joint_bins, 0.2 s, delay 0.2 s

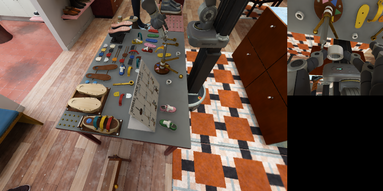R joints 1 18 24 115 -26 91 81, 397 144 317, -49 -6 -87, 9 -100 1, 36, tips 0 -31 176, 30 95 176, 0 29 178, -30 95 176. Torso joints 827. Base. Camera 481 1066 858, 6 -54 -84, -100 -8 -1

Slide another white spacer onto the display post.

127 128 129 128 129 128 129 36 128 128 128 128 128 128 128 128 128 128 128 128 128 128 128 128
